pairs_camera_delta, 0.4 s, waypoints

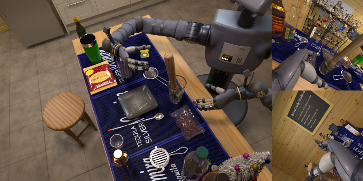R 44 -146 794, 97 -2 -25, -13 81 -57, 88, tips 15 -5 124, 21 98 126, 4 98 125, -12 99 121, -28 99 105. L 308 15 890, -65 -20 73, 63 -67 38, 96, tips 15 12 123, 21 -104 125, 4 -106 126, -13 -107 122, -28 -103 103. Camera 894, -11 -56 -82

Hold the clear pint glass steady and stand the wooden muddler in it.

done
